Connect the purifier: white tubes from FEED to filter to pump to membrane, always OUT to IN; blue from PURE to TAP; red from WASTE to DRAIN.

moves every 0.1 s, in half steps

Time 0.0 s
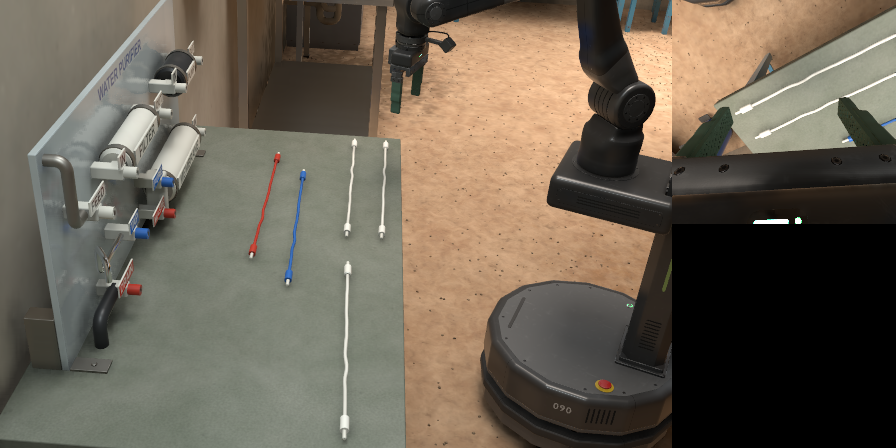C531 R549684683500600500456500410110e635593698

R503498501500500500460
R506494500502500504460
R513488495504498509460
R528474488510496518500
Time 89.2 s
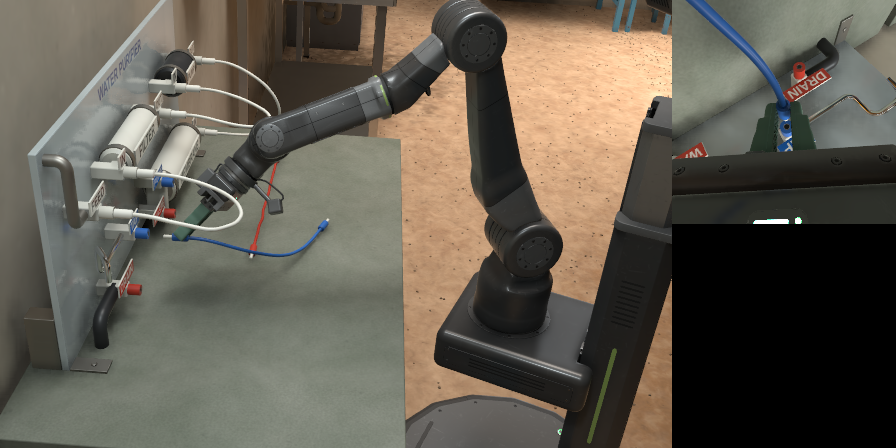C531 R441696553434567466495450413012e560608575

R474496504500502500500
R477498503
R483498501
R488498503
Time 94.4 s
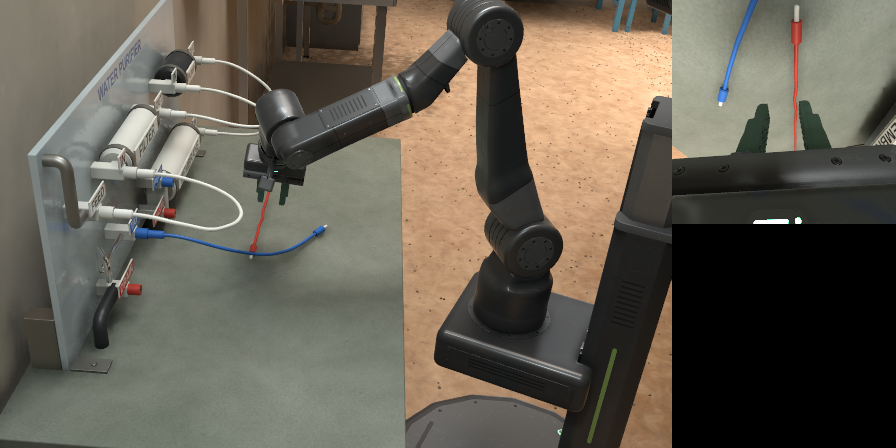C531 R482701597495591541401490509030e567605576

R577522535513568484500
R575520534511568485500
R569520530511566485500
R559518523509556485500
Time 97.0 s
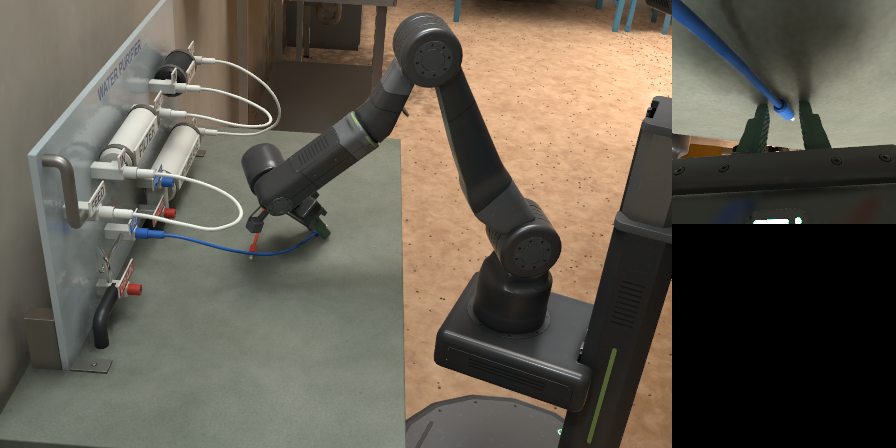C531 R504724608545580541433500574020e545615577

hold
hold
hold
hold
R502486499
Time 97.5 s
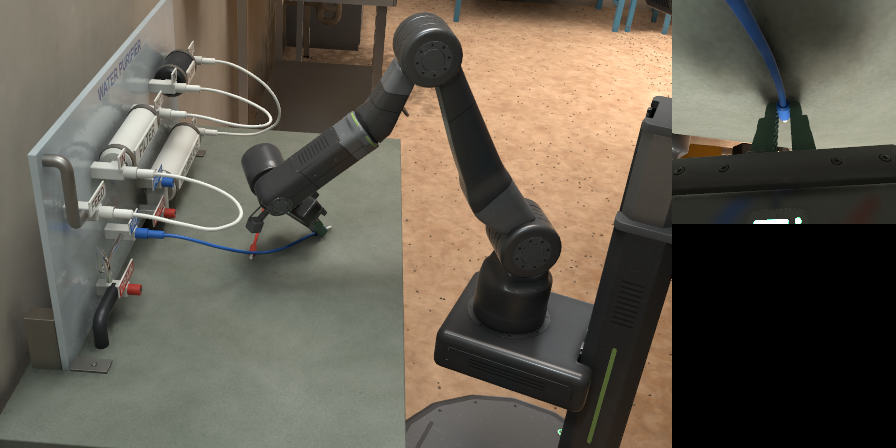C531 R504724608545580541433500574012e545615577

R500470500500496500500
R487456501500476494500
R473448503501456487500
R458450503503440481500
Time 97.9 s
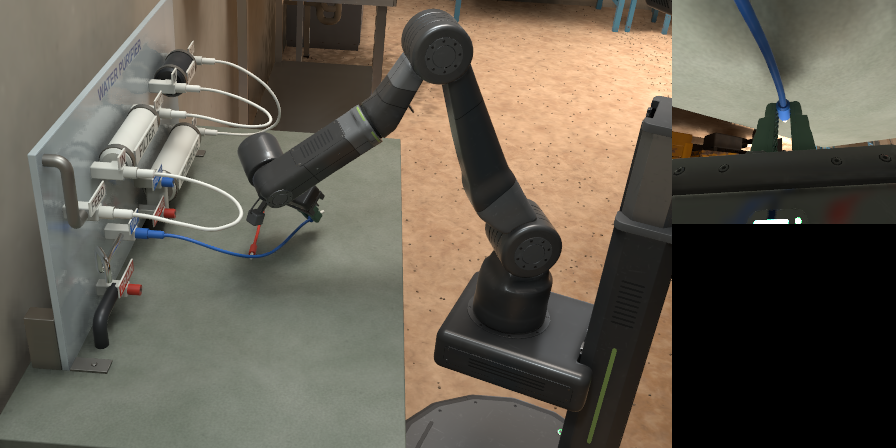C531 R499714609539577551418505557012e548613576

R449456502504430479500
R441464499504426479500
R436470498505426481500
R436478497503426481500
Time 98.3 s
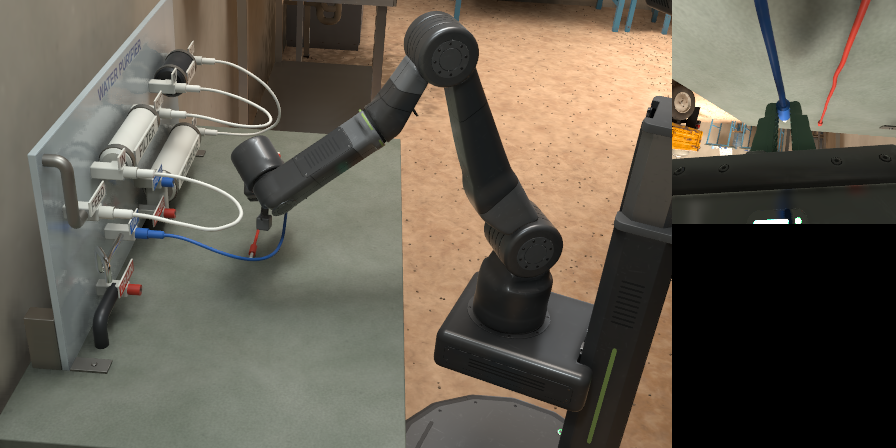C531 R486707608517570569402519506012e549613572

R435482495502426480500
R434484493504426479500
R436486492505426481500
R438486491505426481500
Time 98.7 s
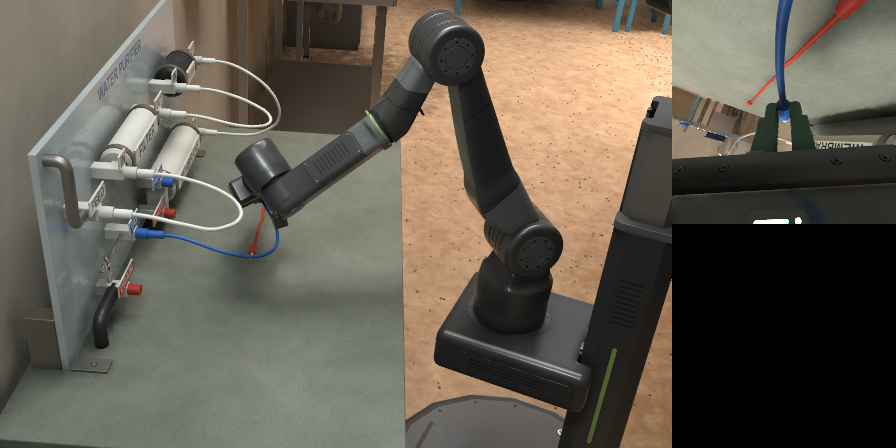C531 R471704606488567573418534454012e551612571

R441482488508424482500
R446482486508424482500
R451480486510426483500
R451478486511426485500
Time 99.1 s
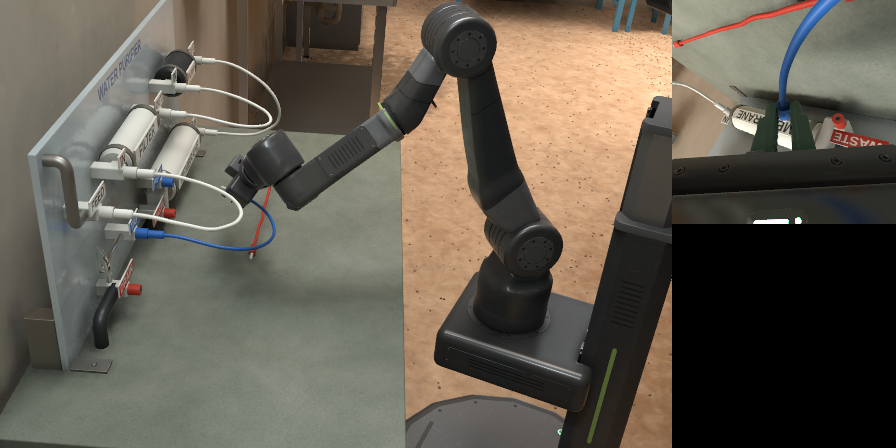C531 R459700603458566562460548422012e556610574

R451480486512430486500
R452482490511444489500
R454486493508460494500
R460492497506478498500
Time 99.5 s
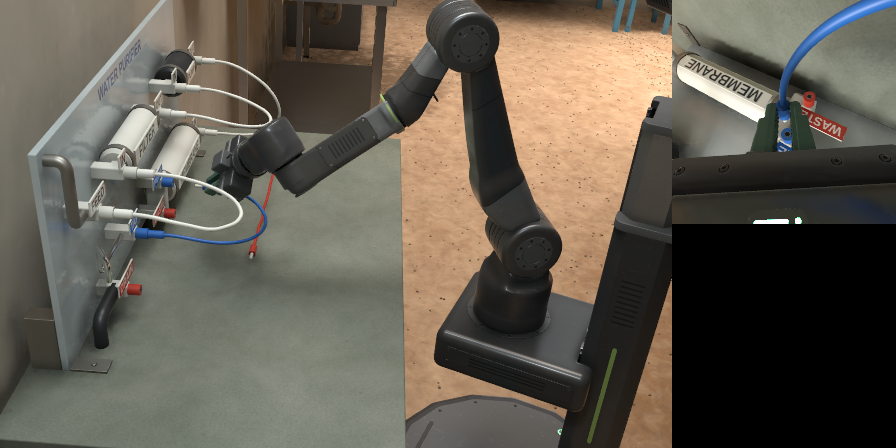C531 R448697601442566548494555417012e558609577

R472496501502492499500
R486498502
hold
hold
hold
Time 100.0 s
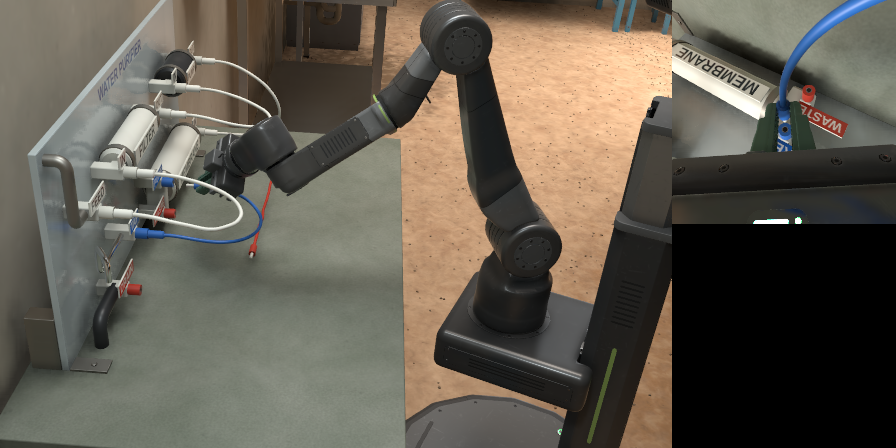C531 R445697601442566547496556417012e556610577

R490494502500498500500
R479490502499496498500
R475494502
R478496500
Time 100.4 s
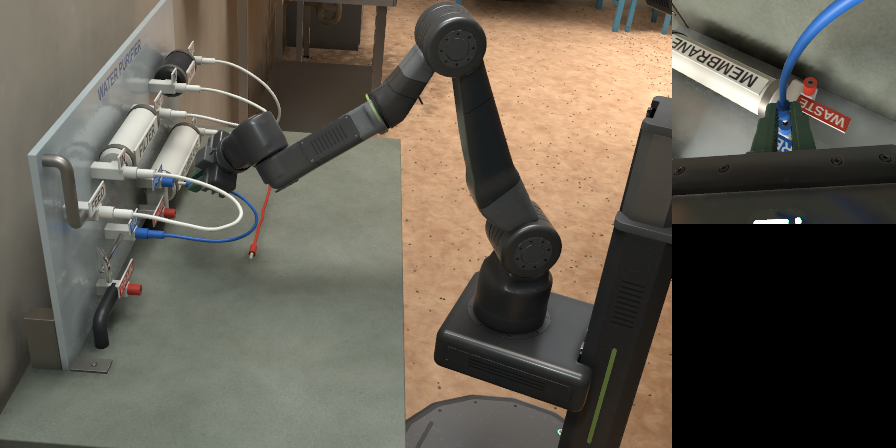C531 R440696601441567546498555417012e553611577

R483498501
R488498503
R490498502
R490498502
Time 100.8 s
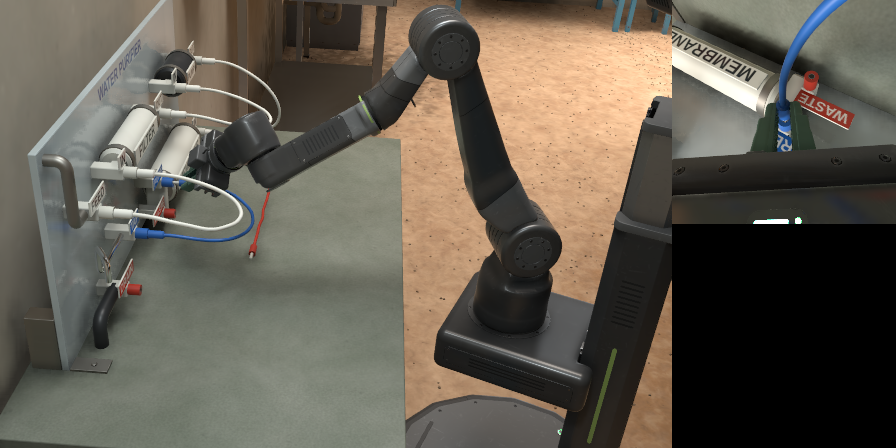C531 R437696601441567546498555417012e551612577

hold
hold
R492498501
R487498501
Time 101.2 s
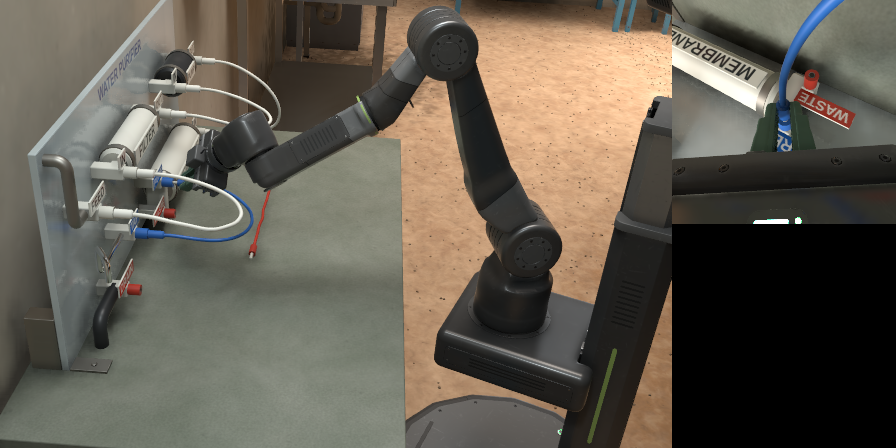C531 R437696601442567546498555417012e550612577

R484500502
R484500502500498504500
R482500503500496506500
R477500503500496506500
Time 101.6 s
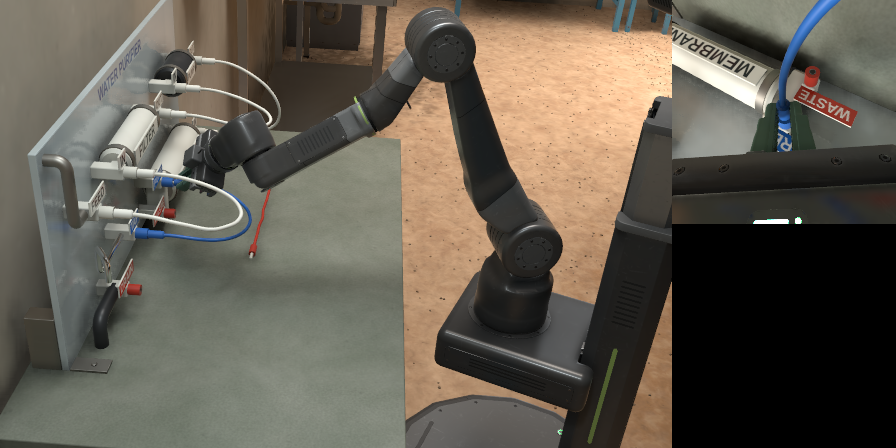C531 R435696602441566546498555417012e549613577

R476500504500496506500
R476500504500496506500
R474500504
hold
hold
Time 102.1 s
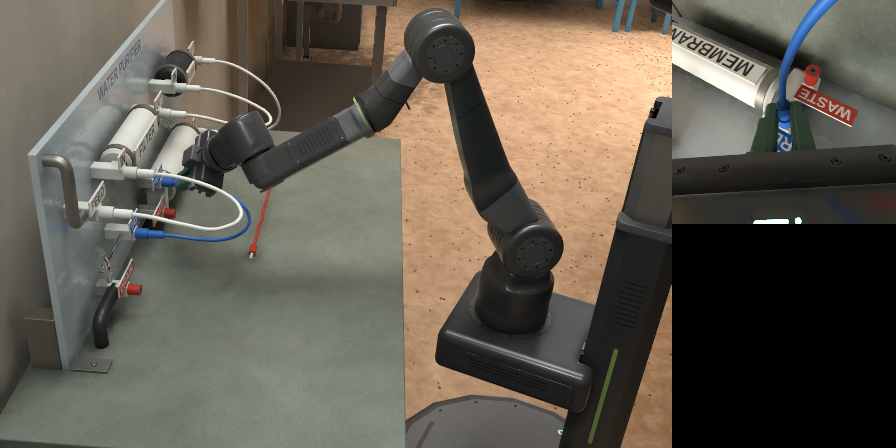C531 R435696602441566546497555417012e548614577

R482500503500496504500
R490500502501498502500
R498498501500500500500
R503498501500500500500
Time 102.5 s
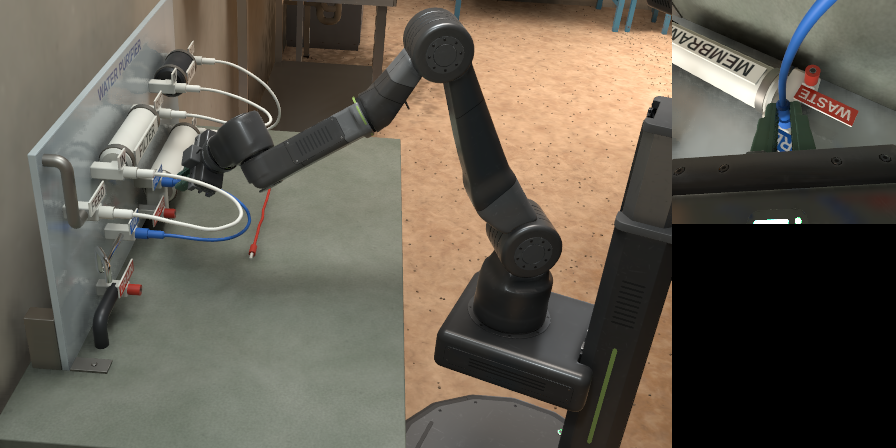C531 R435696602441567546498555417012e549613577

R504498500
R507498501
hold
hold
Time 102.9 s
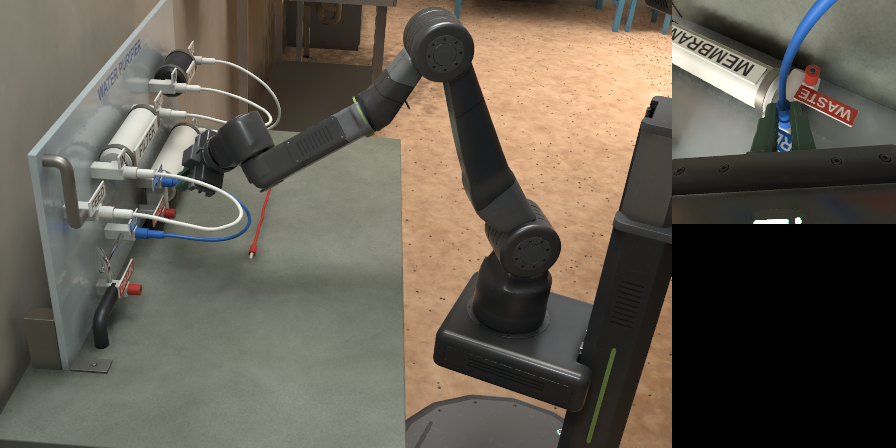C531 R435696602441566546498555417012e549613577

R504498500500500500518
hold
R504498500
hold
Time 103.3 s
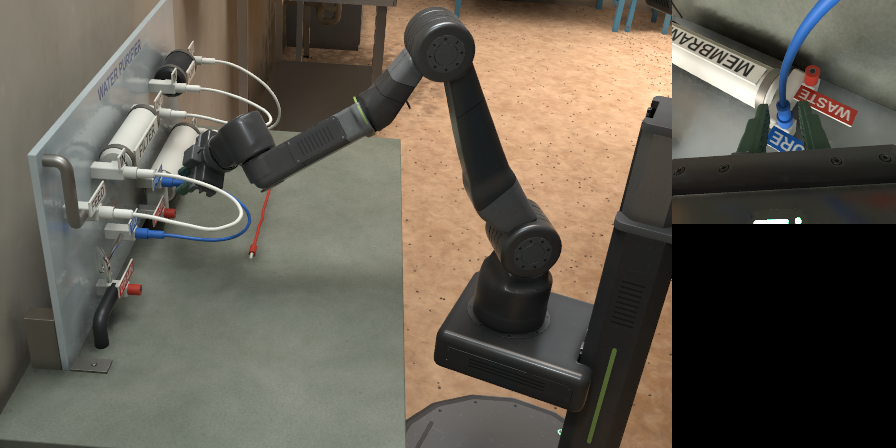C531 R435696602441566546498555417030e549613577

hold
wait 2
R508490494
R521480487
R538466471495494498500
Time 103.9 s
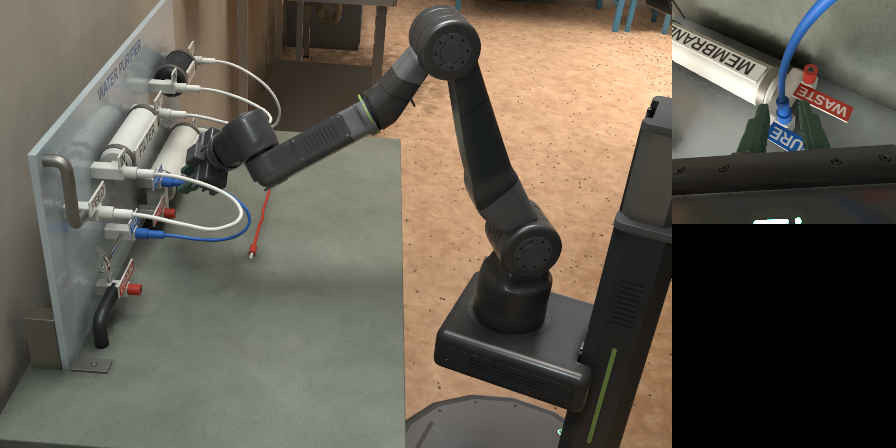C531 R438694599441567545498555417030e551612577

R556460457490484496500
R573468452482472492500
R581482451476464490506
R587498459475464487500
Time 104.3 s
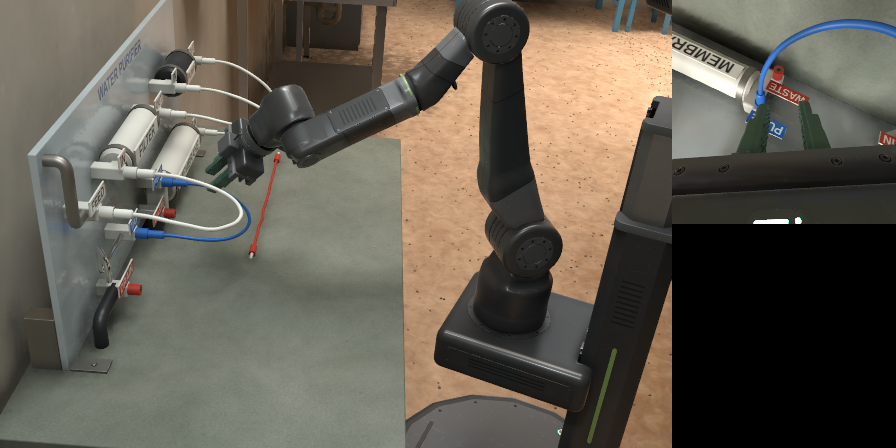C531 R453688589438575522520543412030e569604578

R594514471478466483500
R602530485484470483500
R606542495488472481500
R597550505490472482500
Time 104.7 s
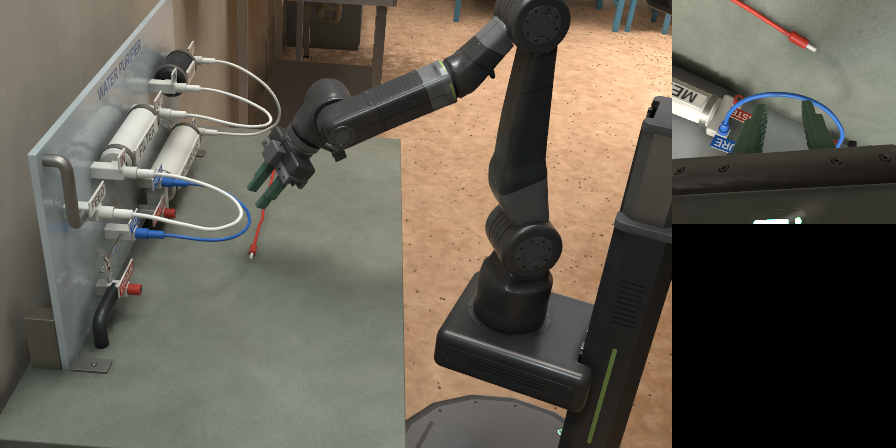C531 R475695586445584499544529415036e586601581

R580554514489470483500
R546550517487468484500
R511540517484466487500
R476530514480462489500
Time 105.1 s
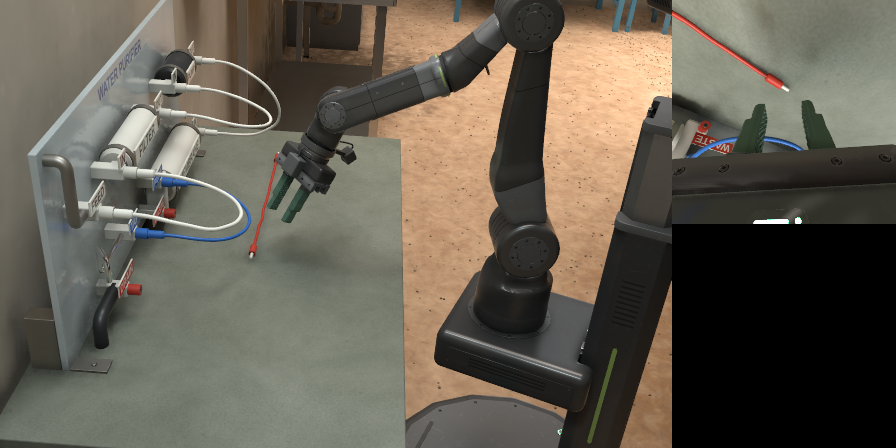C531 R483705589456587478566514426036e585601584

R453520511476458490500
R443514509477462492500
R449514508482470494500
R469516504490484496500
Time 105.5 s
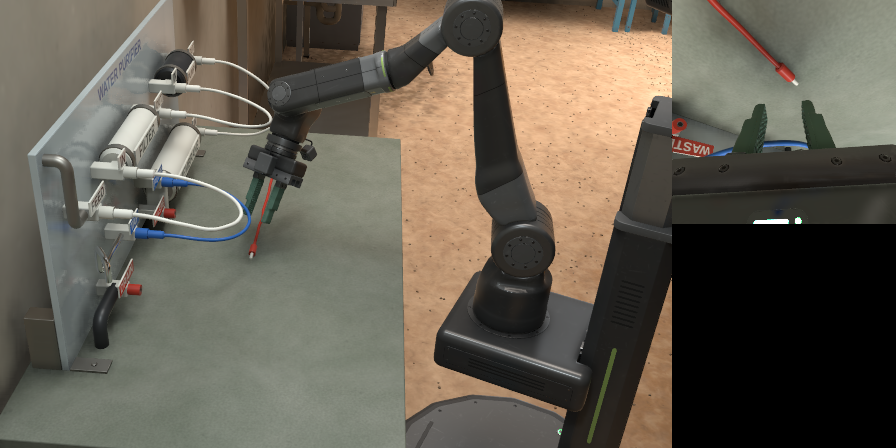C531 R471709591470584456583501444036e564606590

R489518500496494500500
hold
R503502501500500500500
R503500501
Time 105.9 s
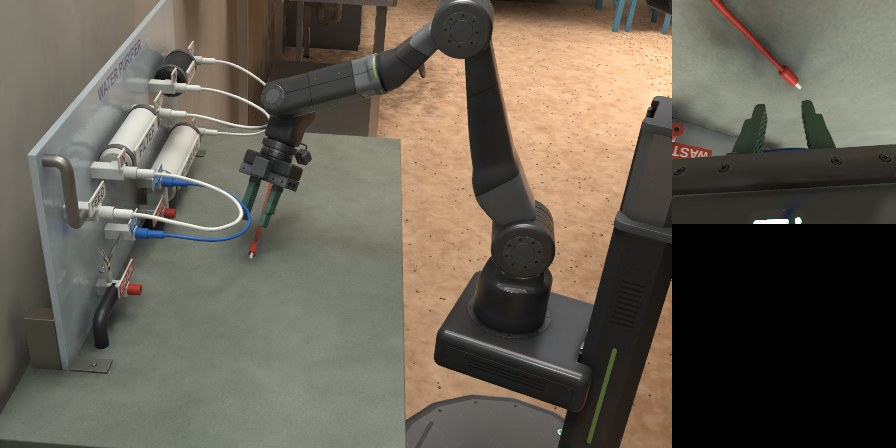C531 R471711591470584454584500445036e560608591

hold
hold
hold
R499514487
R498534475
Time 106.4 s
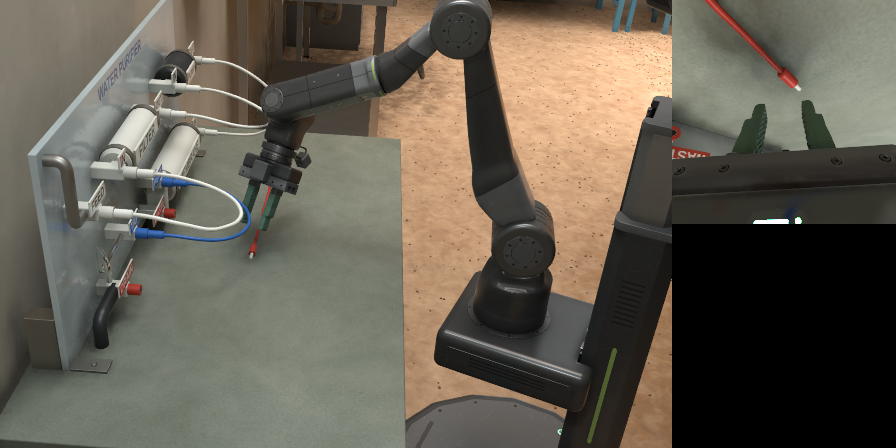C531 R470713589470584454584500445036e559608591

R500548478
R500550489501500502500
R501540497
R502526499
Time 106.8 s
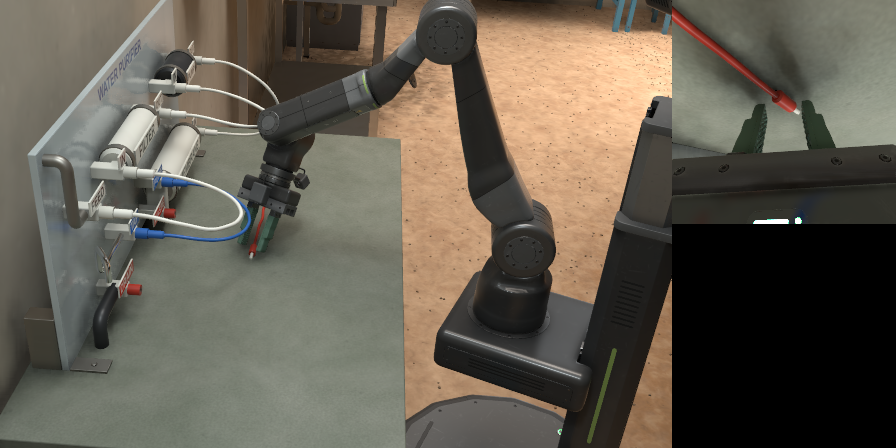C531 R470723587470584455584500445036e554610591

R502514499
R502508499
hold
hold
R503498501500500500464
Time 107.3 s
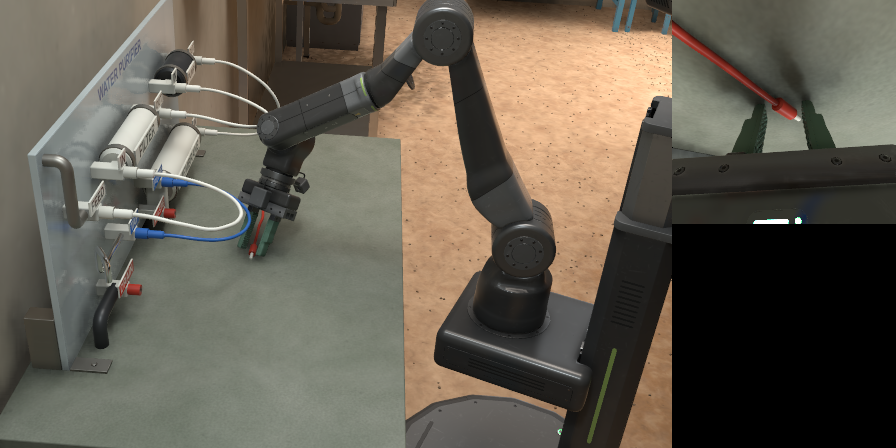C531 R470725587470584455584500445036e552611591

hold
hold
hold
hold
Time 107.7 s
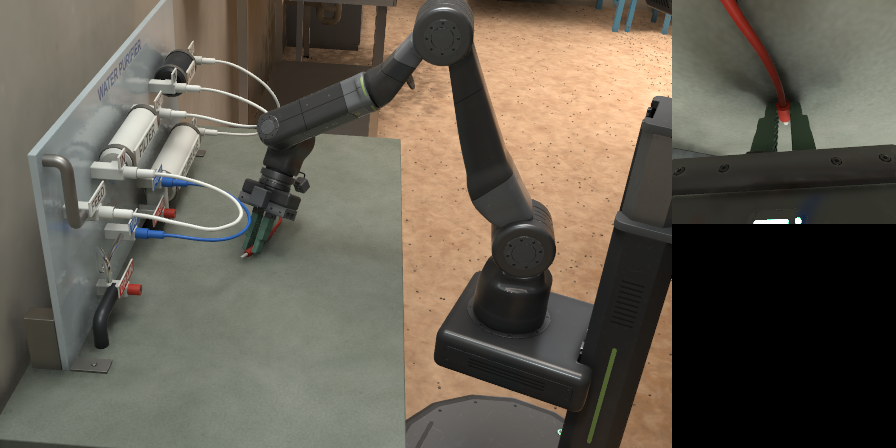C531 R470725587470584455584500445012e553611591

hold
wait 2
R502486499
R506472498503502501500
R524464486510514504500
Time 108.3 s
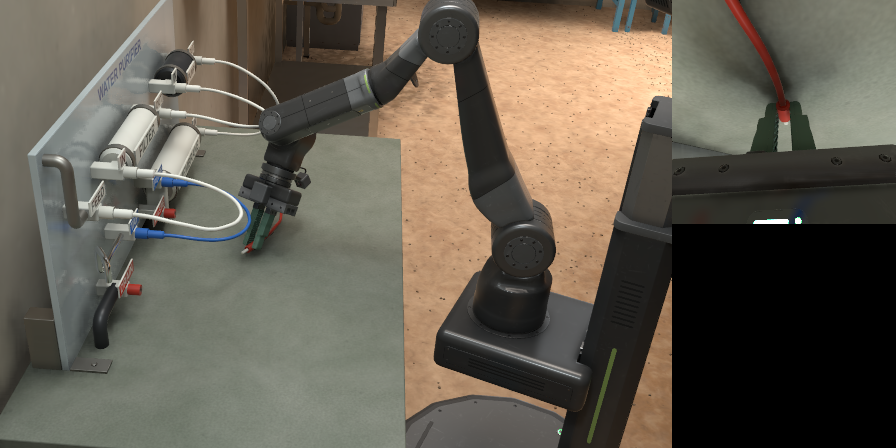C531 R471721587469585457582502443012e555610590

R545464473521526509500
R550472459526530511500
R543482452527528508500
R528490447525524507500
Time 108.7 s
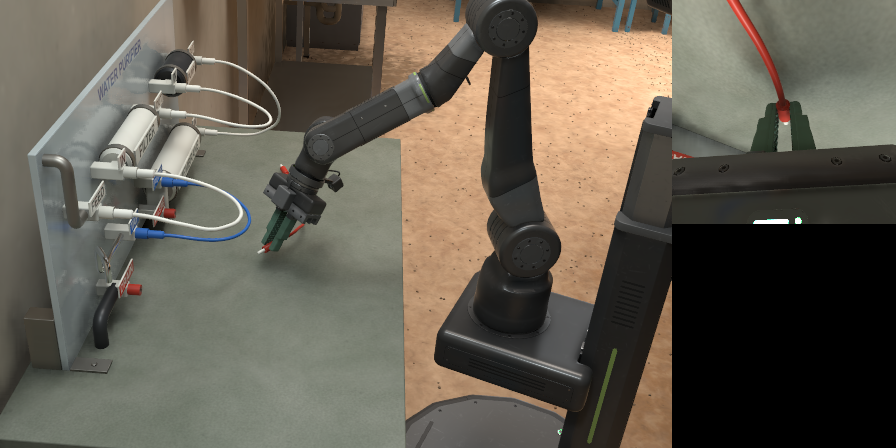C531 R480716578457588481569519430012e574603582

R515494444520518507500
R502500438519514505500
R493502431519512505500
R481504423518512506500
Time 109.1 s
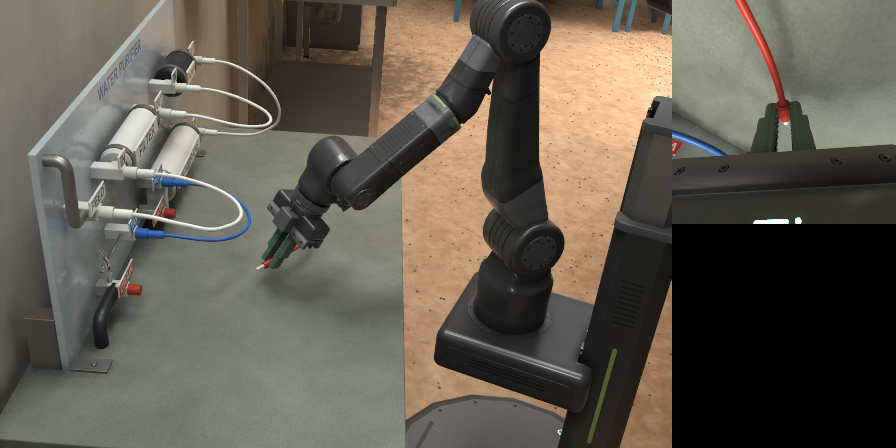C531 R480716563452588499560532427012e576603575

R470504417516514508500
R453506413518520512500
R440504414518526516500
R428500426517536521500
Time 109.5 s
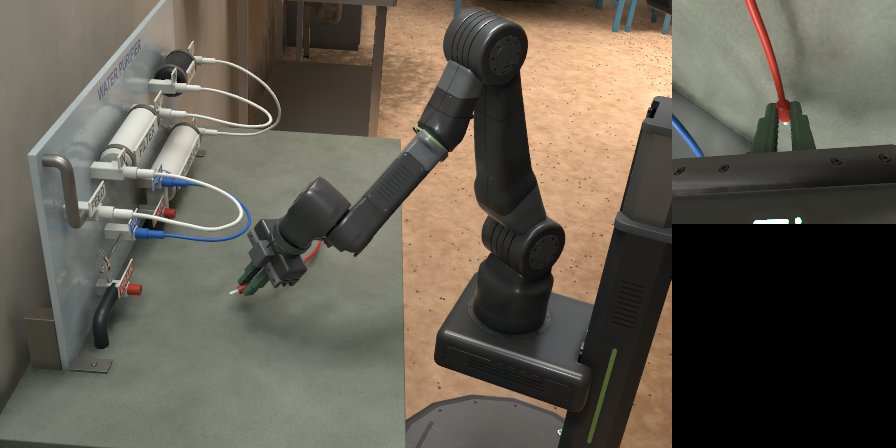C531 R469717544446582520544548424012e565608562

R420492443519544525500
R417488461519550525500
R418486476521552524500
R424488490518542518500
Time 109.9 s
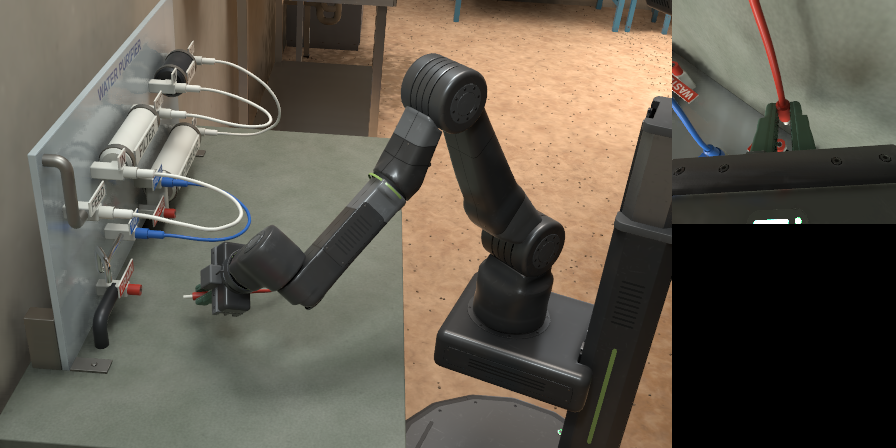C531 R451715536447567552506564423012e549621545

R436492497514530512500
R453494502507516506500
R471496503
R486496504
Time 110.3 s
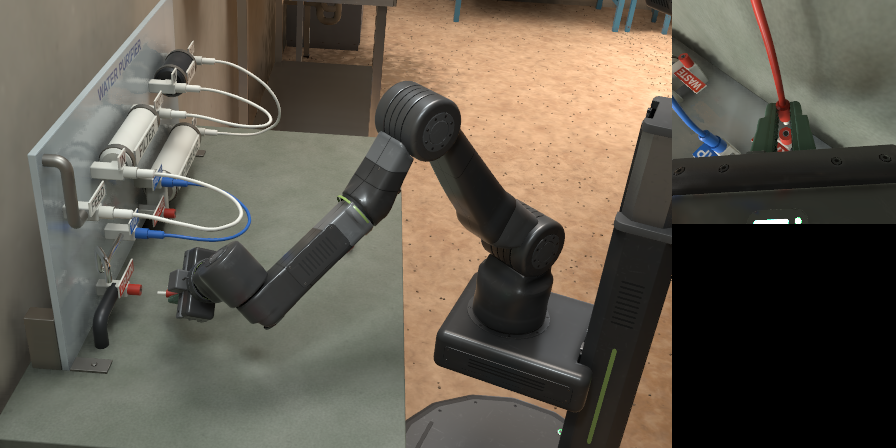C531 R442714536450562560496567426012e539630539

hold
hold
hold
R490496502499500503500
R477494501
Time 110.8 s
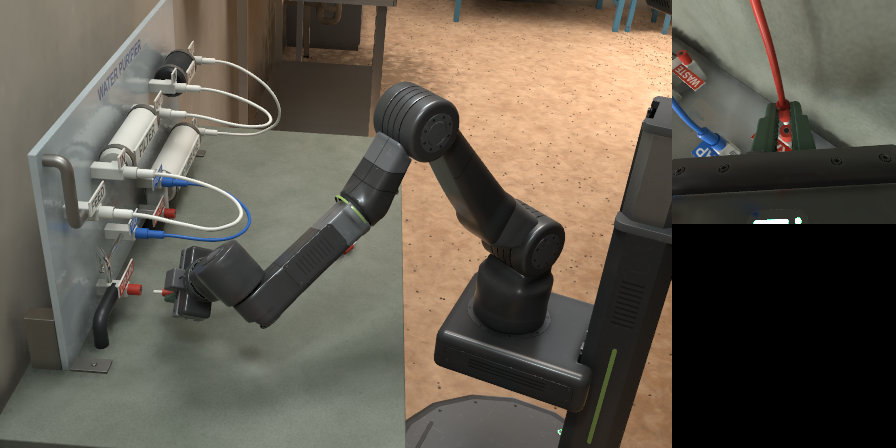C531 R440714536449562560495567426012e538631539

R475496502
R478498500
R484498502
R488498503
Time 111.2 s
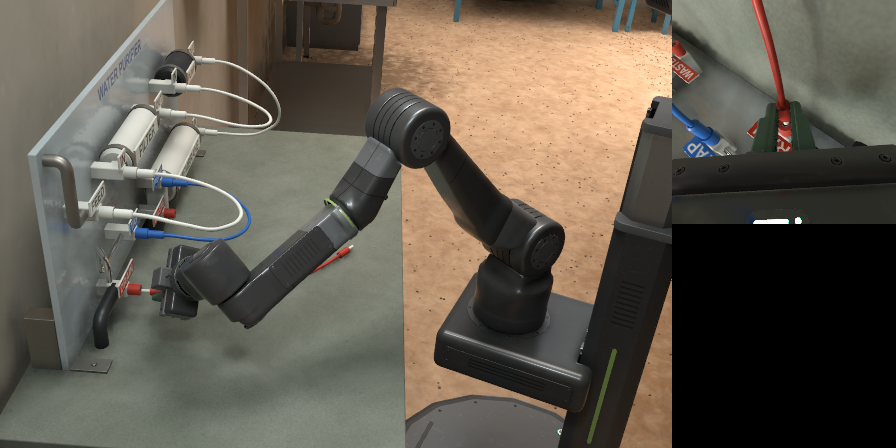C531 R435714537449562560495567426012e535634539

R490498502
R489498500
hold
hold
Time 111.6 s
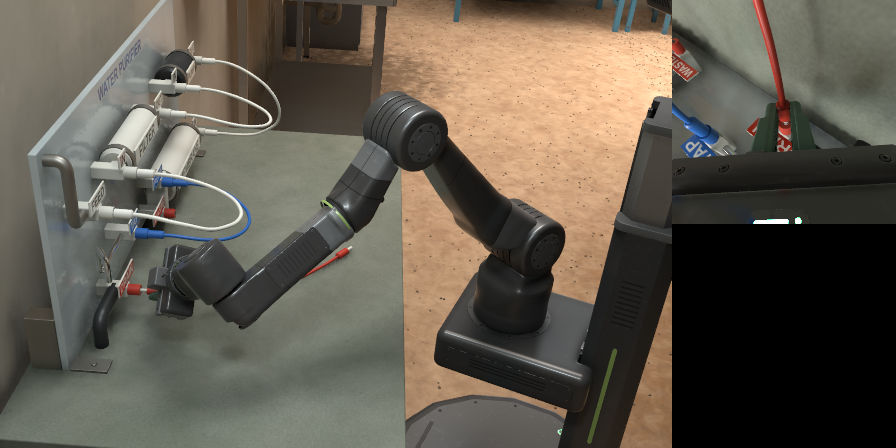C531 R434714537450562560495567426012e534635539

R490498502
R486498502
R481500501501498502500
R481500501500496504500
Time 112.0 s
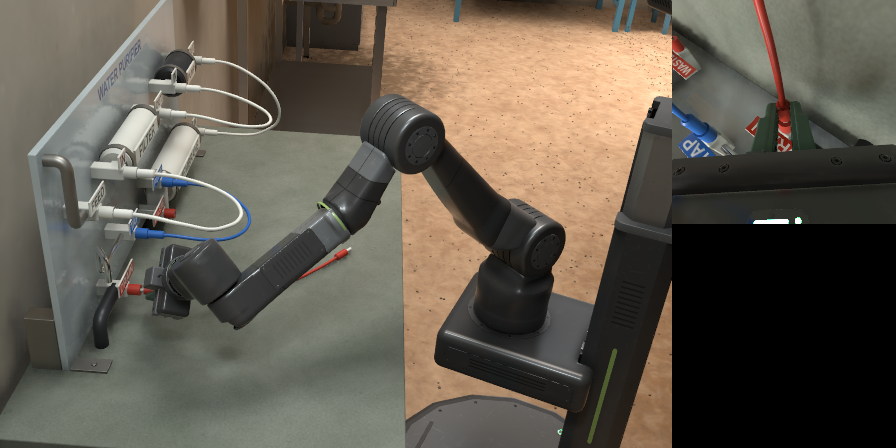C531 R432714537450562561494568427012e533636539

R479500502
R476500504500494506500
R471500503
R467500503499492507500
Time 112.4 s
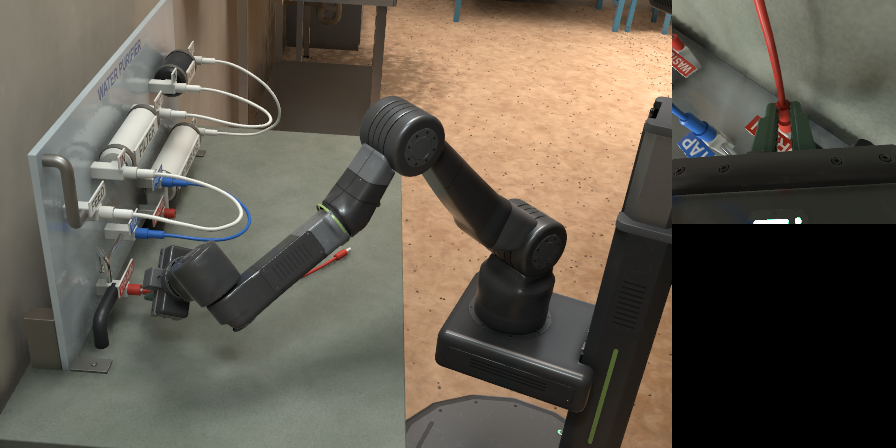C531 R432714537450561561494568427012e533637538

R467500503
hold
hold
R482500503498496505500
R490500502499496503500
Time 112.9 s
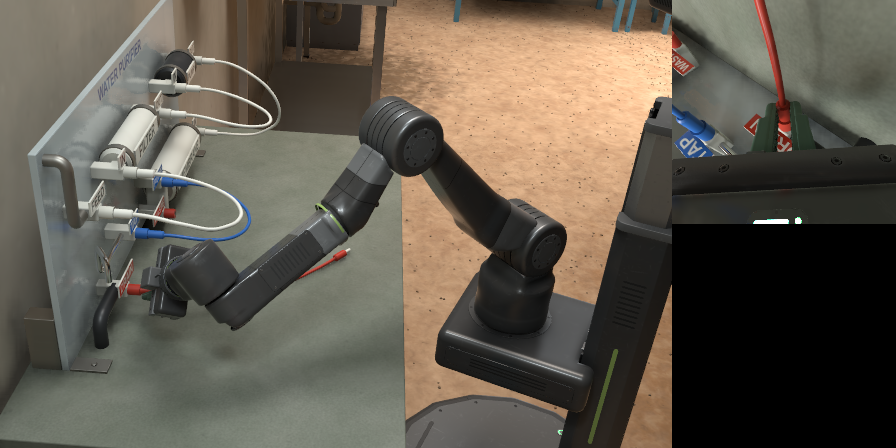C531 R431714537449562560495568426012e532637539

R496498502499498503500
R503498501498500501500
R504498500
R505498502
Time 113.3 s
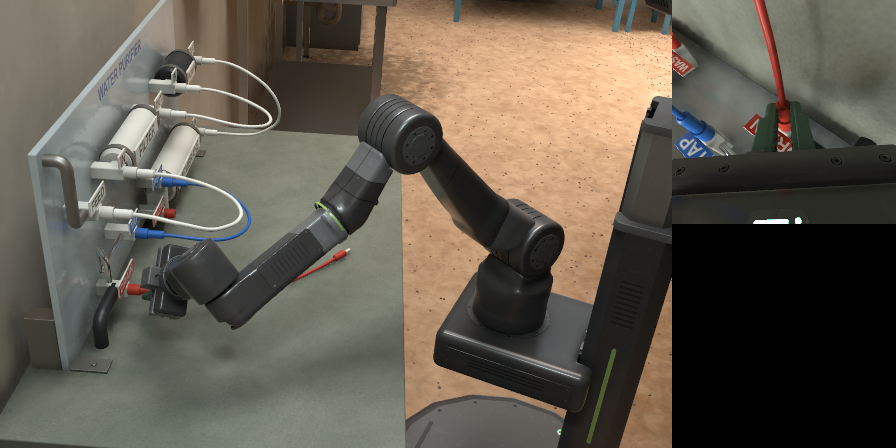C531 R431714537449562560495567426012e533636539

hold
hold
R504498500500500500518
R503498501
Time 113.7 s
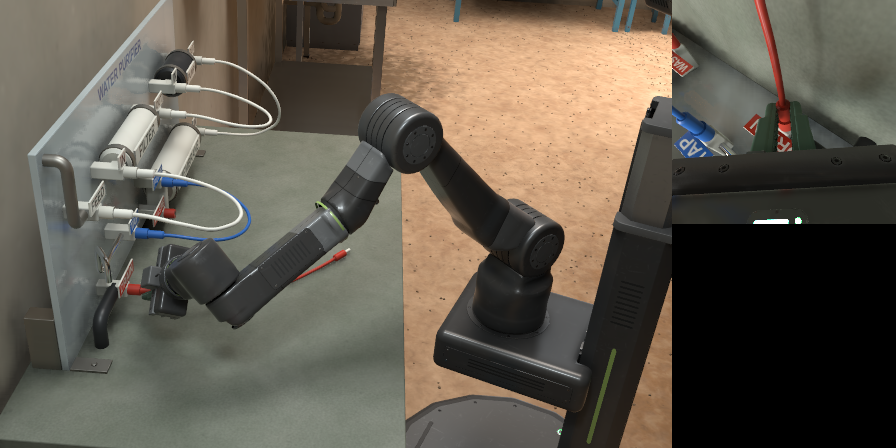C531 R431714537449562560495567426012e533636539

hold
hold
hold
hold
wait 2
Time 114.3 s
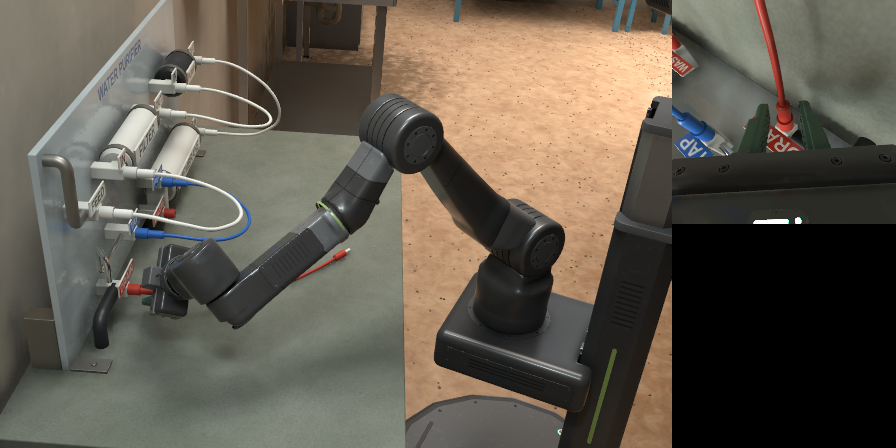C531 R431714537449562560495567426030e533636539

R508490492
R519480483500502500500
R546474476497512503500
R572474474494524507500
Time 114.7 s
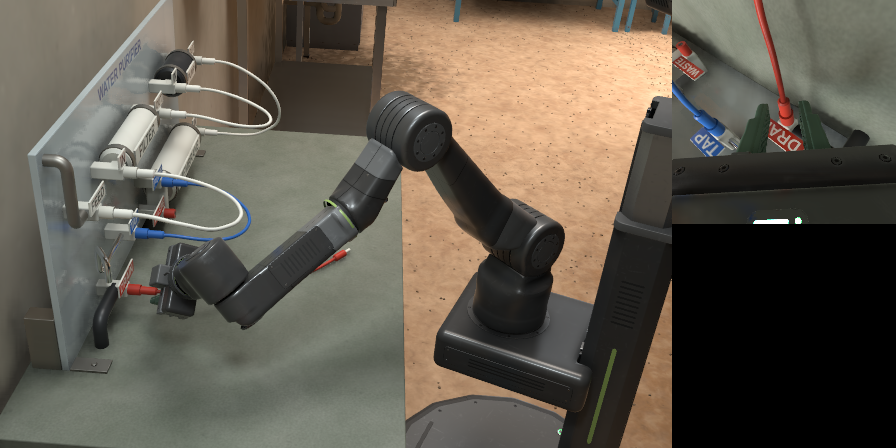C531 R438710533452562562489566425030e536634538

R594482482492538512500
R607494496490550517500
R612500509489558520500
R611504521489562520500
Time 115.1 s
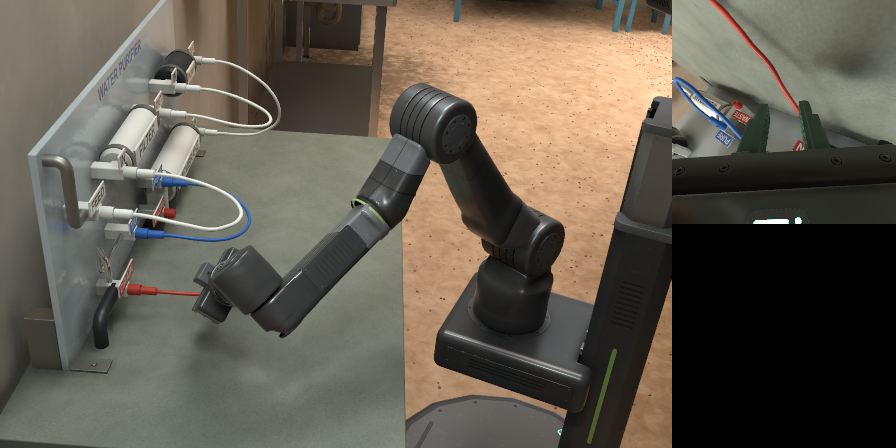C531 R461709532469562572454556432030e544629535

R604504532488562522500
R600504543488562524500
R596500553488560524500
R589498563488560524500
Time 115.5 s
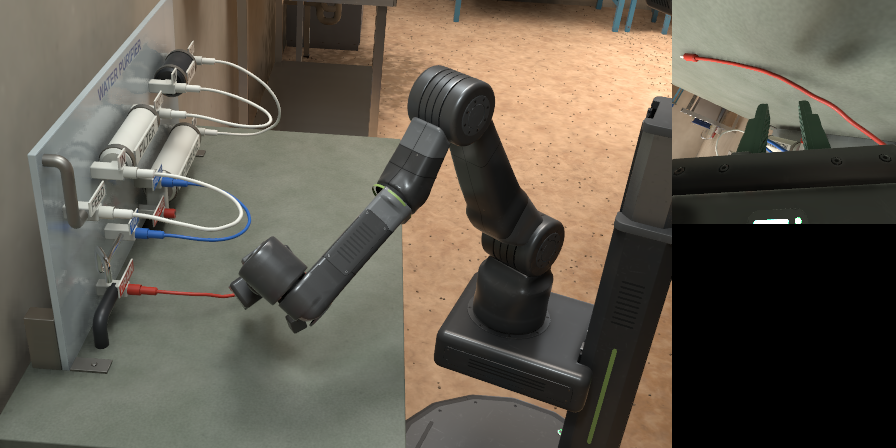C531 R482710542491565576419540456030e551623538

R582496572489560526500
R574496579490560528500
R568494584492560527500
R562494587492560527500
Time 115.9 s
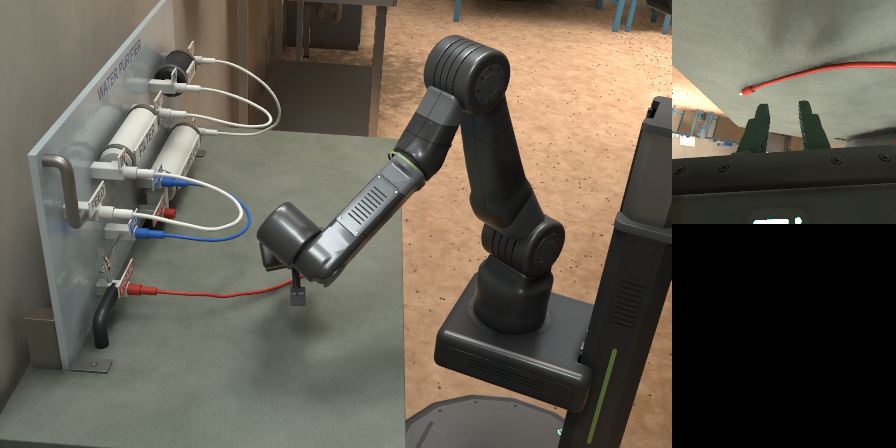C531 R497709559510570571402519495030e557615549

R555492585493562525500
R550492583496564521500
R543494577499566518500
R537496569498566516500
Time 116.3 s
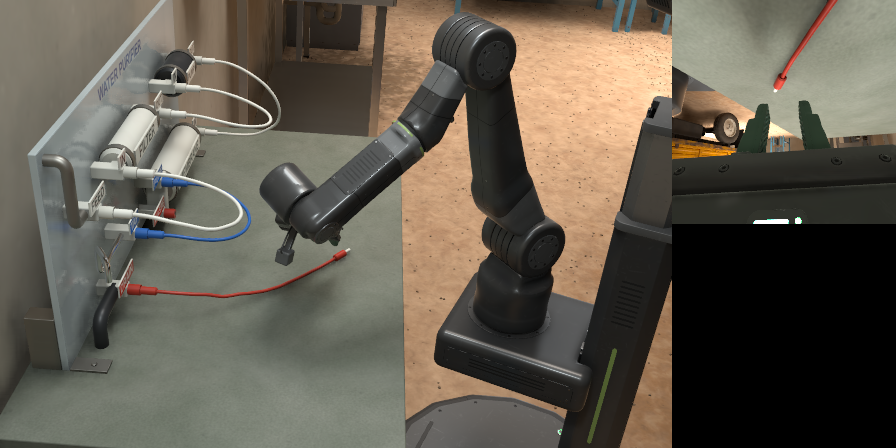C531 R507708576530575559409504542030e561610561

R529498553498558512500
R521504539499544507500
R512512523500526504500
R506518510501510502500
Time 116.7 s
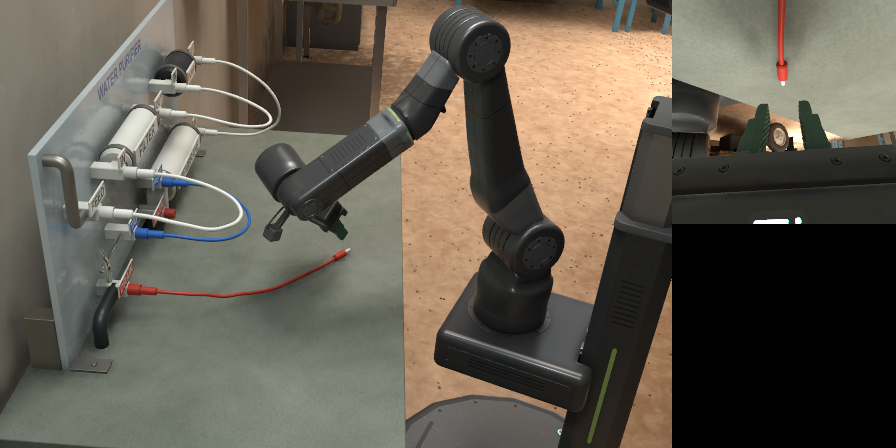C531 R511709583541578548424500566030e560609568

R503512501500502500500
hold
R501500502
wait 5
R501500502
hold
